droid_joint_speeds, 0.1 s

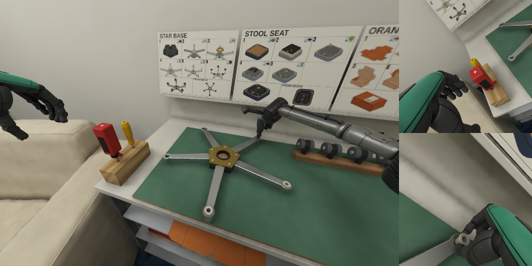R joints 102 36 -94 58 60 -57 51, 756 -298 64, 6 -5 -100, 95 -31 7, 4, tips 16 32 124, 16 59 126, 7 45 63, -10 43 56, -22 42 51. L joints 134 88 -88 112 96 -85 15, 461 365 283, -1 -1 -100, -98 20 1, 62, tips 15 -8 124, 21 -85 126, 4 -85 125, -12 -86 122, -27 -88 109. Torso joints 171. Base. Head 0 20. Camera 192 0 434, 84 0 -54, 0 -100 0

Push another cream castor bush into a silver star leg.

[-0.03, 0.02, 0.00, 0.03, -0.03, 0.02, 0.04, 1.00, 0.000, 0.000, 0.000, 0.000, 0.000, 0.000, 0.000, 0.000, 0.000, 0.000, 0.000, 0.000, 0.000, 0.000, 0.000, 0.00, 0.00, 0.00, 0.00, 0.00, 0.00, 0.00, 0.36, 0.000, 0.000, 0.000, 0.000, 0.000, 0.000, 0.000, 0.000, 0.000, 0.000, 0.000, 0.000, 0.000, 0.000, 0.000, 0.000, 0.000, 0.000, 0.00, 0.00, 0.00]
